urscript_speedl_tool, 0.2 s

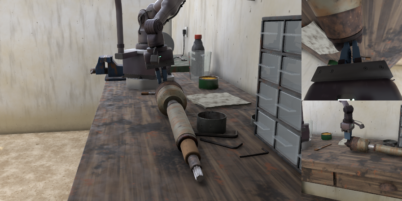R 36 188 1020, 14 99 9, -99 15 -5, 8. Camera 1169, -1 25 97, 100 2 0

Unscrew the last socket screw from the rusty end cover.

speedl(in_tool([0.003, -0.001, -0.010, 0.00, 0.00, 0.00]), a=5)
rq_move(255)
